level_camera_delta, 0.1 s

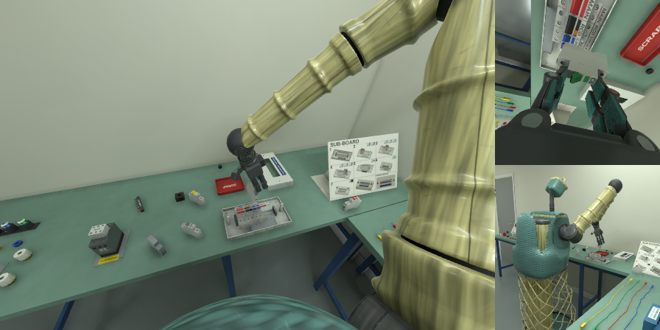R 45 475 485, 28 94 21, -37 -10 92, 43. Base. Camera 675, 0 62 78, 100 0 0

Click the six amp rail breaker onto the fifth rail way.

R534511484494511484490 B500500500
